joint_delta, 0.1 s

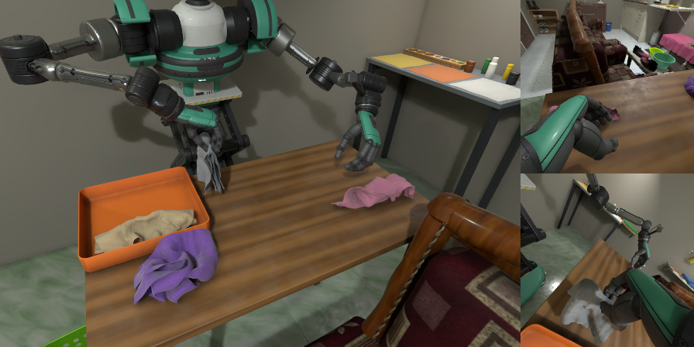R joints 96 65 -91 111 121 -55 -54, 452 -127 140, 2 13 -99, 3 99 13, 2, tips 16 41 122, 21 58 125, 4 59 124, -13 56 122, -27 57 109. L joints 49 43 -29 89 69 -66 34, 610 192 100, -12 -58 -81, -99 0 15, 32, tips 15 -23 124, 21 -70 126, 4 -70 125, -13 -70 122, -28 -73 109. Torso joints 198. Base. Camera 1140 -333 541, -73 38 -56, 46 89 1

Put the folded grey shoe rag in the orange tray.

R476542511506530495450498t500505498i500495498m500500500r500500500l500501500 L500500500501500500500501t500500500i500500500m500500500r500500500l500500500 B500500500
